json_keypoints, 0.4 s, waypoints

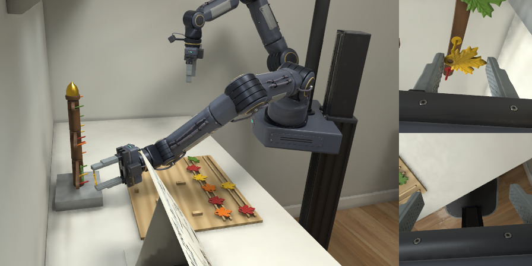R 446 3 286, 0 0 -100, 0 -100 0, 110. L 606 609 114, 70 70 -12, -11 -5 -99, 53. Base. Camera 252 1440 591, 9 -93 -36, -99 -12 6
{"right": {"points": [446.0, 3.6, 406.0, 445.9, 68.4, 285.8, 445.8, -61.6, 286.1]}, "left": {"points": [521.6, 524.4, 127.9, 601.8, 606.8, 77.7, 610.0, 610.7, 149.8]}, "base": [0.0, 0.0, 0.000]}

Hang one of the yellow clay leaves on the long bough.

{"right": {"points": [445.9, 3.6, 406.3, 446.0, 68.4, 286.2, 445.9, -61.6, 286.4]}, "left": {"points": [531.1, 529.6, 124.6, 611.5, 612.1, 77.2, 619.1, 615.7, 143.5]}}
